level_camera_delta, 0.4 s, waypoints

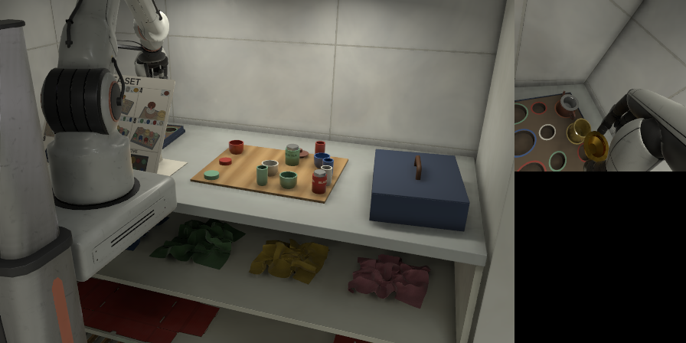R -370 443 1631, 0 100 2, -29 -2 96, 31, tips 22 31 177, 22 104 178, 9 63 95, -14 59 85, -31 58 77. Base. Camera 580, 0 40 92, 100 0 0

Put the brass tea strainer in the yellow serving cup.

R458534550502501500485t500504499i500496499m500500500r500500500l501499501 B500500500
